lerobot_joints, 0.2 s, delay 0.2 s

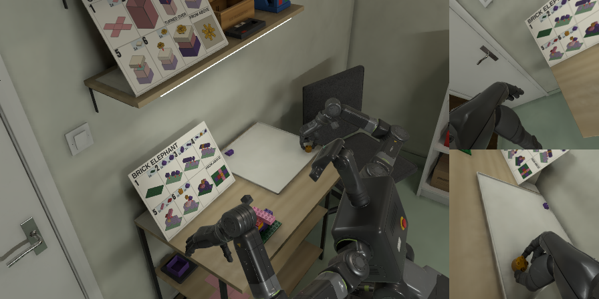R joints 135 103 -85 113 106 -79 -16, 433 -451 809, 0 0 -100, 88 48 0, 14, tips 15 25 124, 15 66 125, 6 43 71, -9 40 63, -21 39 56. L joints 148 69 -69 93 90 -108 24, 500 410 1016, 0 0 -100, -100 0 0, 96, tips 15 12 123, 21 -106 124, 4 -106 125, -13 -107 122, -28 -104 102. Torso joints 52. Base. Camera 77 1090 2001, 36 -71 -61, -91 -41 -7
{"right_j1.pos": 134.7, "right_j2.pos": 102.5, "right_j3.pos": -85.3, "right_j4.pos": 112.6, "right_j5.pos": 106.4, "right_j6.pos": -79.5, "right_j7.pos": -16.2, "right_grip.pos": 15, "right_thumb_x.pos": 15.2, "right_thumb_y.pos": 25.4, "right_thumb_z.pos": 123.8, "right_index_x.pos": 15.0, "right_index_y.pos": 65.8, "right_index_z.pos": 124.9, "right_middle_x.pos": 6.4, "right_middle_y.pos": 43.5, "right_middle_z.pos": 70.6, "right_ring_x.pos": -9.5, "right_ring_y.pos": 40.0, "right_ring_z.pos": 62.7, "right_little_x.pos": -20.9, "right_little_y.pos": 39.3, "right_little_z.pos": 56.3, "left_j1.pos": 147.6, "left_j2.pos": 68.9, "left_j3.pos": -69.1, "left_j4.pos": 92.7, "left_j5.pos": 89.6, "left_j6.pos": -108.0, "left_j7.pos": 23.5, "left_grip.pos": 100, "left_thumb_x.pos": 15.0, "left_thumb_y.pos": 12.0, "left_thumb_z.pos": 123.1, "left_index_x.pos": 21.1, "left_index_y.pos": -105.7, "left_index_z.pos": 124.2, "left_middle_x.pos": 4.0, "left_middle_y.pos": -106.2, "left_middle_z.pos": 125.3, "left_ring_x.pos": -12.6, "left_ring_y.pos": -106.9, "left_ring_z.pos": 121.5, "left_little_x.pos": -28.1, "left_little_y.pos": -104.4, "left_little_z.pos": 102.2, "t1.pos": 52.5, "forward.pos": 0.0, "left.pos": 0.0, "turn_left.pos": 0.0}

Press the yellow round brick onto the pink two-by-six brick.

{"right_j1.pos": 134.7, "right_j2.pos": 102.4, "right_j3.pos": -85.3, "right_j4.pos": 112.6, "right_j5.pos": 106.3, "right_j6.pos": -79.4, "right_j7.pos": -16.2, "right_grip.pos": 0, "right_thumb_x.pos": 17.6, "right_thumb_y.pos": 49.8, "right_thumb_z.pos": 116.1, "right_index_x.pos": 18.9, "right_index_y.pos": 42.7, "right_index_z.pos": 116.7, "right_middle_x.pos": 6.4, "right_middle_y.pos": 43.5, "right_middle_z.pos": 65.6, "right_ring_x.pos": -9.9, "right_ring_y.pos": 40.0, "right_ring_z.pos": 58.4, "right_little_x.pos": -20.7, "right_little_y.pos": 40.0, "right_little_z.pos": 52.6, "left_j1.pos": 147.6, "left_j2.pos": 68.9, "left_j3.pos": -69.1, "left_j4.pos": 92.7, "left_j5.pos": 89.6, "left_j6.pos": -108.0, "left_j7.pos": 23.5, "left_grip.pos": 100, "left_thumb_x.pos": 15.0, "left_thumb_y.pos": 12.0, "left_thumb_z.pos": 123.1, "left_index_x.pos": 21.1, "left_index_y.pos": -105.7, "left_index_z.pos": 124.2, "left_middle_x.pos": 4.0, "left_middle_y.pos": -106.2, "left_middle_z.pos": 125.3, "left_ring_x.pos": -12.6, "left_ring_y.pos": -106.9, "left_ring_z.pos": 121.5, "left_little_x.pos": -28.1, "left_little_y.pos": -104.4, "left_little_z.pos": 102.2, "t1.pos": 52.5, "forward.pos": -0.2, "left.pos": 0.1, "turn_left.pos": 0.0}
